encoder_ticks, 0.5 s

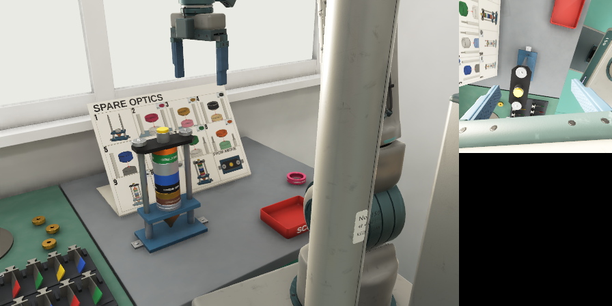R joints -1 1 11 99 0 81 77, 446 77 372, -1 0 -100, -92 -40 0, 110. Torso joints 466. Camera -319 378 541, 83 -40 -39, -44 -90 -1
2042,2057,2169,3170,2050,2968,2929,110,466

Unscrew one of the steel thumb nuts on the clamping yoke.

2006,2104,2160,3206,2043,2883,3684,110,466
